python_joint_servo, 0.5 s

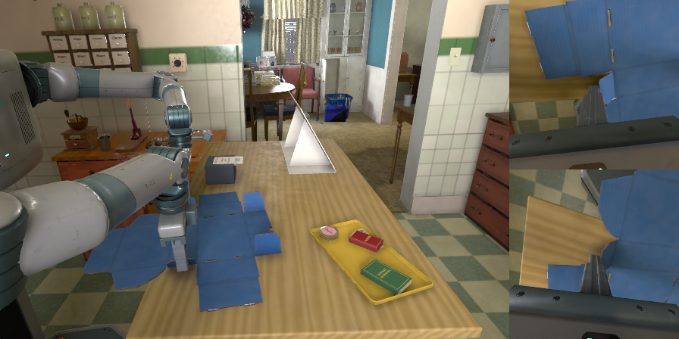R joints 78 52 -94 121 80 -75 69, 500 -219 48, -1 14 -99, 0 99 14, 0. L joints 81 37 -97 119 78 -75 83, 500 111 47, 0 -13 -99, 0 -99 13, 0. Torso joints 751. Base. Camera 585 -827 523, 13 91 -39, 99 -16 -3
right.servo_j([1.368, 0.906, -1.636, 2.108, 1.398, -1.315, 1.209])
right.gripper.move(0.000)
left.servo_j([1.413, 0.650, -1.695, 2.080, 1.369, -1.308, 1.451])
left.gripper.move(0.000)
torso.move(0.751)
base.move(0.000, 0.000, 0.000)

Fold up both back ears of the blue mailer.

right.servo_j([1.350, 0.852, -1.609, 2.118, 1.416, -1.218, 1.260])
left.servo_j([1.376, 0.596, -1.642, 2.070, 1.359, -1.226, 1.486])
base.move(0.000, 0.000, -0.001)
